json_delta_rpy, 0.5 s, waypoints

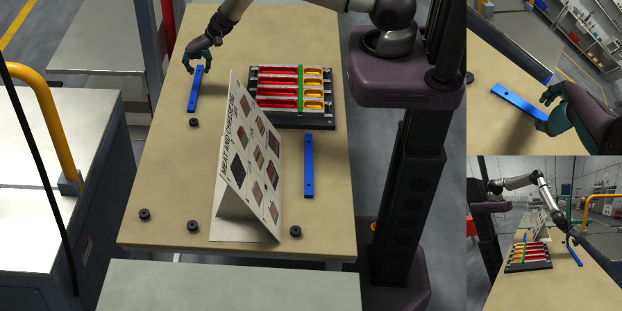R 617 -291 939, -1 0 -100, 100 1 -1, 34, tips 15 22 124, 24 71 125, 6 71 125, -10 40 66, -22 39 60. Base. Camera 324 1269 2058, 9 -71 -70, -100 -9 -3

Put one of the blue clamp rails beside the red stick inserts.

{"arm": {"position": {"x": 19.0, "y": -2.7, "z": -71.1}, "rotation": {"roll": 0.0, "pitch": -0.9, "yaw": -0.7}, "grip": 0.35, "thumb": {"thumb_x": 0.0, "thumb_y": -0.5, "thumb_z": 0.0}, "index": {"index_x": 0.0, "index_y": 0.1, "index_z": 0.0}, "middle": {"middle_x": -0.7, "middle_y": 0.1, "middle_z": 0.0}, "ring": {"ring_x": 0.0, "ring_y": 0.0, "ring_z": 0.2}, "little": {"little_x": 0.3, "little_y": 0.0, "little_z": 0.3}}, "base": {"forward": 0.0, "left": -0.1, "turn_left": 0.0}}
